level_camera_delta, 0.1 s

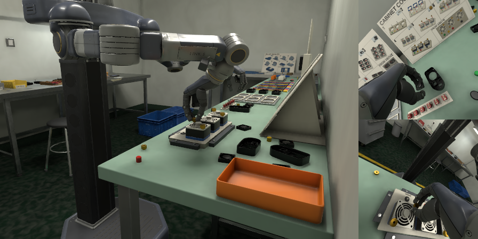R 51 197 763, -1 100 0, -76 0 65, 8, tips 15 36 124, 24 59 125, 6 59 125, -10 41 64, -21 39 58. L 273 169 1209, 0 100 0, -88 0 47, 22, tips 16 -28 125, 24 -65 125, 6 -65 125, -10 -40 66, -22 -40 59. Base. Camera 267, 0 26 97, 100 0 0

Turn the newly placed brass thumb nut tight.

R499499499500534500492t501509497i499496498m500496498r500500497l501500497 L500500500500500500499t500500500i500500500m500500500r500500499l501500499 B500500500
